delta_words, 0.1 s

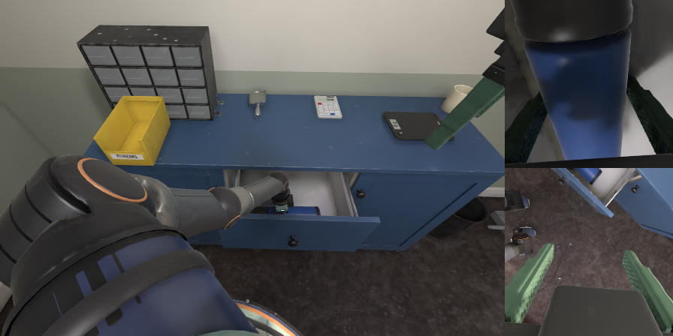R 261 186 235, 3 99 16, 83 -12 55, 80. L 125 810 438, 20 98 -1, 2 0 100, 80. Camera 1406, 0 76 65, 100 0 0

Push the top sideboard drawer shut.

R right 0 L up 20 near 1 tipaway 0
